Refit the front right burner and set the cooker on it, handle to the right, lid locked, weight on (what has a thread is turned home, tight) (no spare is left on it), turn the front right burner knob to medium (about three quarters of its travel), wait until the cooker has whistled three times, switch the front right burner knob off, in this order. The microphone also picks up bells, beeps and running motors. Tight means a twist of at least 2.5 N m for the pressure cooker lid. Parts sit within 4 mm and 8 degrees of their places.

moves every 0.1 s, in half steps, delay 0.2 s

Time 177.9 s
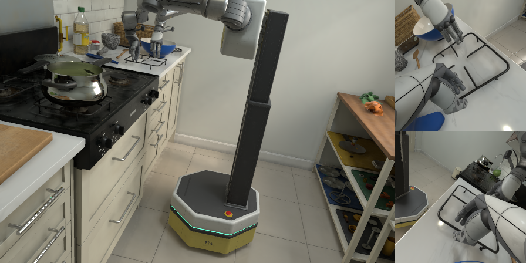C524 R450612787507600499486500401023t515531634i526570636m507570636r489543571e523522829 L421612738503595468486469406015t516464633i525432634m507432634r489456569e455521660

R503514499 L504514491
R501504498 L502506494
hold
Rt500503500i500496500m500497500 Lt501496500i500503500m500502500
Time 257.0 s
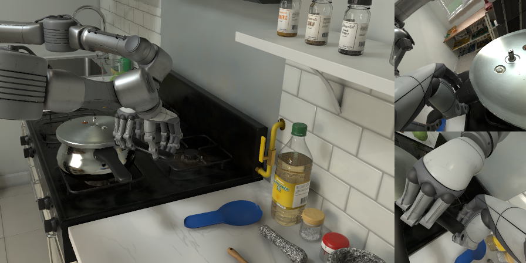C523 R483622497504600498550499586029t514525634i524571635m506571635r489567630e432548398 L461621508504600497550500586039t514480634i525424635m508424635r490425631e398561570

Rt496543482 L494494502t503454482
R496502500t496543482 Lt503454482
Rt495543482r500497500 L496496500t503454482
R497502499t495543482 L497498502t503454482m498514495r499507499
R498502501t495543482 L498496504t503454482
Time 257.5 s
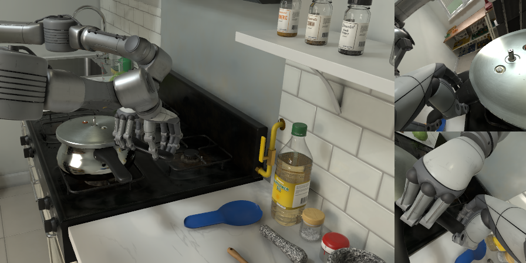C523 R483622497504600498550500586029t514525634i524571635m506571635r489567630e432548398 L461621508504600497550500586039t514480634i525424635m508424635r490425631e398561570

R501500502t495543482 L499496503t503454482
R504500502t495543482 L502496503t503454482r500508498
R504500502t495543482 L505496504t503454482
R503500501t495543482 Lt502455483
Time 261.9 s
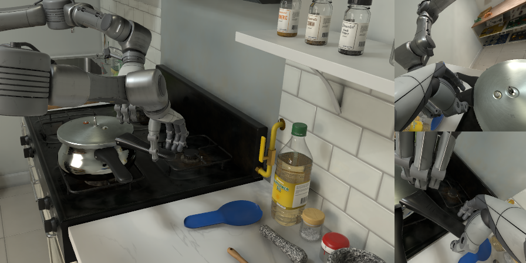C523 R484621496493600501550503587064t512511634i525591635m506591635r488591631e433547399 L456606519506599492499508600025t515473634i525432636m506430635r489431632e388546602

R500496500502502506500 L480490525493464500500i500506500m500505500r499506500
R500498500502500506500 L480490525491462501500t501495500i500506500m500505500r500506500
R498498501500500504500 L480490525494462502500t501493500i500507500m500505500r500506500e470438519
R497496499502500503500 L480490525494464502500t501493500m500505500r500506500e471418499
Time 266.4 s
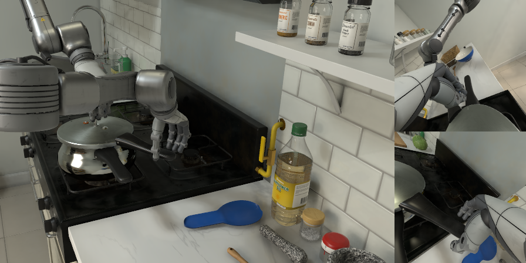C523 R485621496485599502550506586064t512511634i525591635m506591635r488591631e437553398 L437601503511598486439518577000t518455634i525445636m507446635r488445632e360498563

R508496528 B489491499
R506498527 B489492499
R506498527 B490492499
R506498525 B491493500
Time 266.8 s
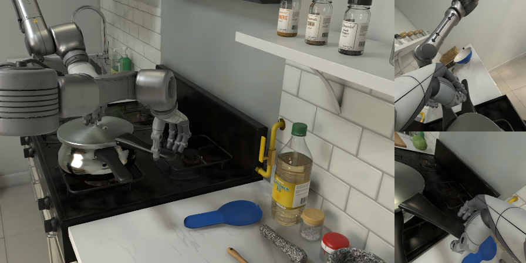C523 R485621496485599502550506586064t512511634i525591635m506591635r488591631e436554398 L435601496511598486439518577000t518455634i525445636m507446635r488445632e358498557

R505498523 B492493500
R503498519 B493494499
R502496518 B494495499
R501496513 B494496500
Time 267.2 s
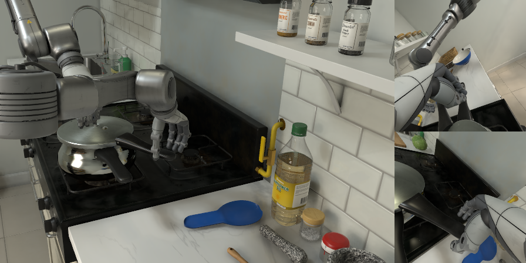C523 R485621497485599502551506586064t512511634i525591635m506591635r488591631e436555398 L433601491511598486439518577000t518455634i525445636m507446635r488445632e357498552

R500498512 B495496500
R499498510 B497497500
R499498506e502500511 B498498500
Re502498511 Le505512511
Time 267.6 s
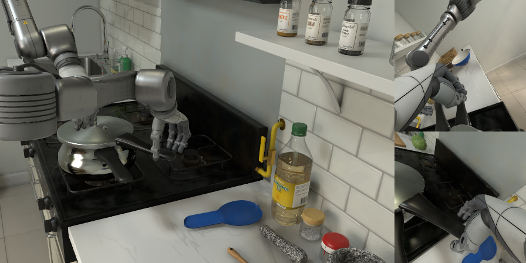C523 R485621496485599502551506586064t512511634i525591635m506591635r488591631e435556398 L432601489511598486439518577000t518455634i525445636m507446635r488445632e356498550

hold
hold
hold
R496498500
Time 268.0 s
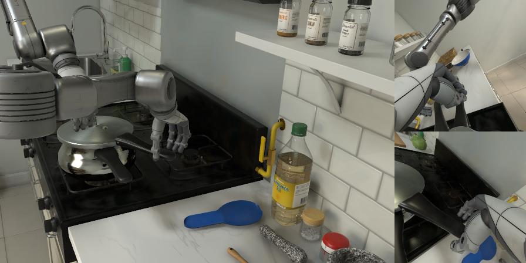C523 R485621496485599502551505586064t512511634i525591635m506591635r488591631e435555398 L432601488511598486439518577000t518455634i525445636m507446635r488445632e355498550

hold
hold
hold
hold
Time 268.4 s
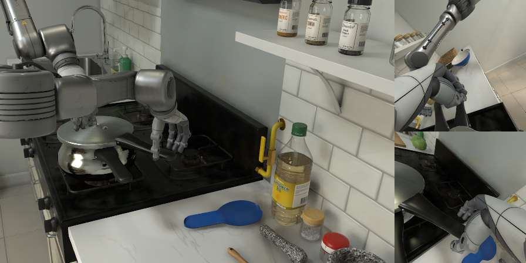C523 R485621496485599502551505586064t512511634i525591635m506591635r488591631e435555398 L432601488511598486439518577000t518455634i525445636m507446635r488445632e355498550

L494500499
L487508491499502503500
L476522477500508507500
L464534466500512512500
L456540457501514513500
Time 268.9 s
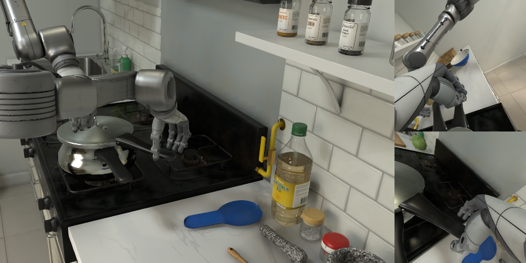C523 R485621496485599502551505586064t512511634i525591635m506591635r488591631e435555398 L430604486508599486441516579000t518455634i525445636m507446635r488445632e357500551

L452540450500514512500e532588553
L452534447499514510500e531612570
L459524455499512506500e527628575
L467512464497508499500e518632569
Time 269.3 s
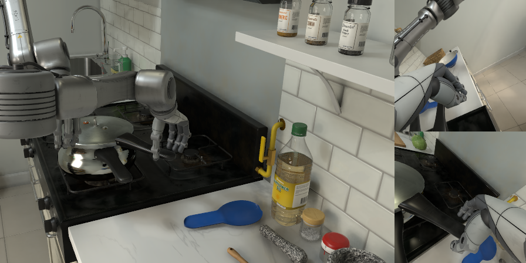C523 R485621496485599502551505586064t512511634i525591635m506591635r488591631e435555398 L421612476497599487448510585000t518455634i525445636m507446635r488445632e363516561

L484498475496500493500e510634560
L502486489494490490500e500630555
L519476507493482485500e489624550
L528470525492476484500e483618540
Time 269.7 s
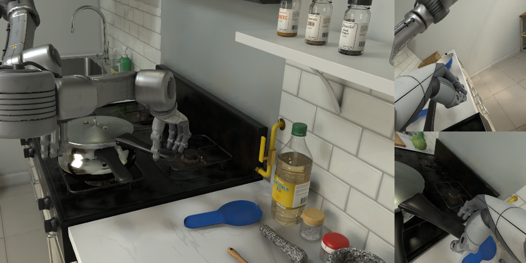C523 R485621497485599502551505586064t512511634i525591635m506591635r488591631e435555398 L419611470502599484447515584000t518455634i525445636m507446635r488445632e365544575

L533468541492470484500e476608537
L534470549493468485500e475592528
L530476550494472487500e477578520
L522480543496476490500e481558512
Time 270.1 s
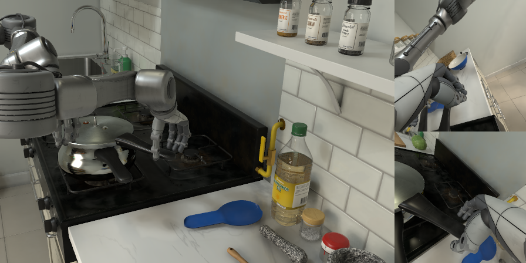C523 R485621497485599502551506586064t512511634i525591635m506591635r488591631e435555398 L426605478515597481434524571000t518455634i525445636m507446635r488445632e360567583

L511488529497484495500e487536509
L503494512498492497500e493516504
L499498503e497510502
hold
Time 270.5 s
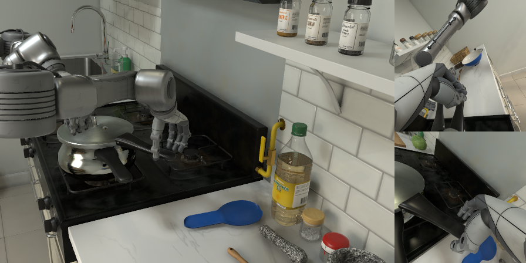C523 R485621497485599502551505586064t512511634i525591635m506591635r488591631e435555398 L431603485522596481426529561000t518455634i525445636m507446635r488445632e356576585

hold
L496498500
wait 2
L498498504
Lt501497499i500502499
L497498502
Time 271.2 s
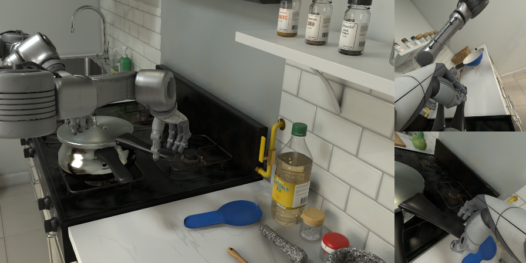C523 R485621497485599502551505586064t512511634i525591635m506591635r488591631e435555398 L431603485522596481427529561000t518455634i525445636m507446635r488445632e356576585

hold
hold
L497506499498492494500
L500516496496482486500
L500522493494474480500i499503499
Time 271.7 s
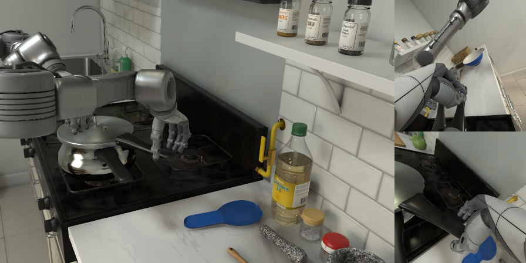C523 R485621497485599502551505586064t512511634i525591635m506591635r488591631e435555398 L431602485523595481426530561000t518455634i525444635m507446635r488445632e356578585

L500524493494470475500
L501526490494470475500
L500526488494470475500
L501526490493470474500
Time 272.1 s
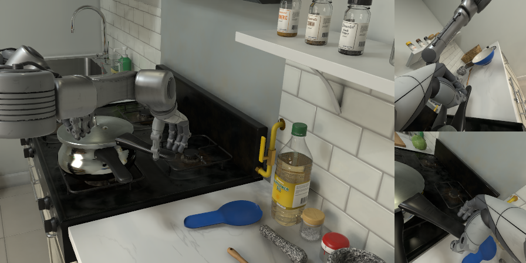C523 R485621497485599502551505586064t512511634i525591635m506591635r488591631e435555398 L433608483543589484421545542000t518455634i525444635m507446635r488445632e354599579

L502526489493470474500
L502526489494470475500
L502526489494470475500e480572439
L502528489494470475500e481562441
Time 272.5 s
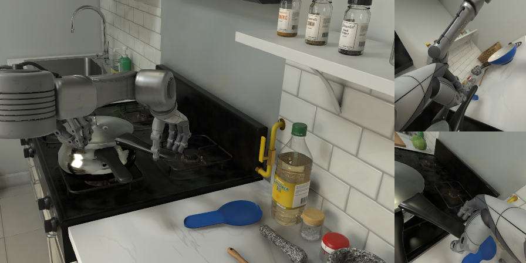C523 R485621497485599502551505586064t512511634i525591635m506591635r488591631e435555398 L434612481559580490423560524000t518455634i525444635m507446635r488445632e350618567

L502528489495468474500e480558439
L502526489495468474500e481552436
L504526488494470475500e485542439
L511530491494478480500
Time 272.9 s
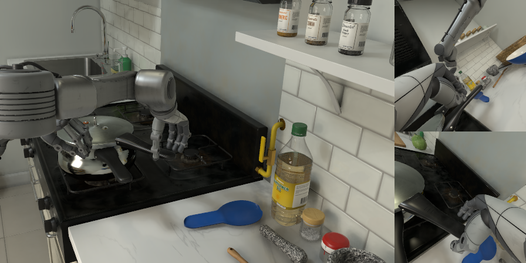C523 R485621497485599502551505586064t512511634i525591635m506591635r488591631e435555398 L436618480574568502432573504000t518455634i525444635m507446635r488445632e345631553

L519534497496484486500
L527536502497490492500
L528532506
L517518504
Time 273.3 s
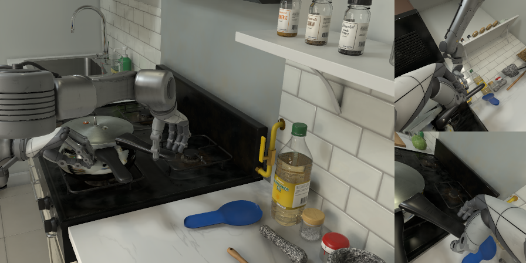C523 R485621496485599502551505586064t512511634i525591635m506591635r488591631e435555398 L440625478581558512443581491000t518455634i525444635m507446635r488445632e344636545

hold
hold
hold
L497498502
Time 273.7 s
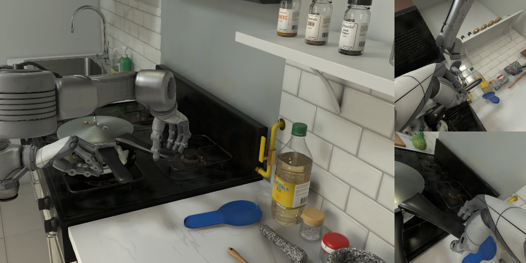C523 R485621497485599502551505586064t512511634i525591635m506591635r488591631e435555398 L443628479581557513443582491000t518455634i525444635m507446635r488445632e344636545

hold
hold
hold
Rt501505500i500496500m500497500r500496500 L501500497502494489500
Rt501507500i500493500m500493500r500493500 L504500495506488480500
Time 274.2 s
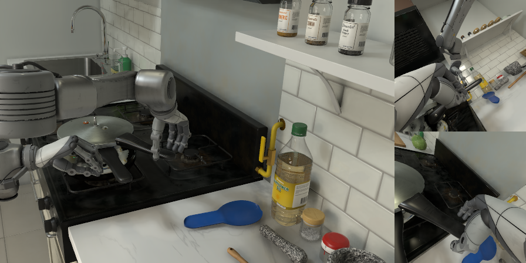C523 R485621497485599502551505586064t512511634i525591635m506591635r488591631e435555398 L443628479581558513443582491000t518455634i525444635m507446635r488445632e344636545

R497500499i500495500r500495500 L508502495508486471500e515496471
Rt501504501i500495500m500495500r500495500 L510502494507484470500e520494468
Rt500503501i500495500m500495500r500496500 L508502495506486472500
R497498502t501503500i500495500m500495500r500495500 L505502497505490478500
